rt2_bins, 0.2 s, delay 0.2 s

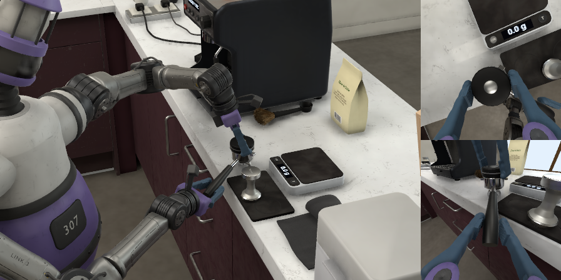R 349 359 18, 8 97 -25, 95 -14 -26, 25. L 370 500 84, 27 20 -94, 61 -79 0, 64. Camera 1050 -983 1067, -40 76 -51, 89 45 -2

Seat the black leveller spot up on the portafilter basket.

0 128 128 128 128 128 128 255 128 128 128 128 128 128 51
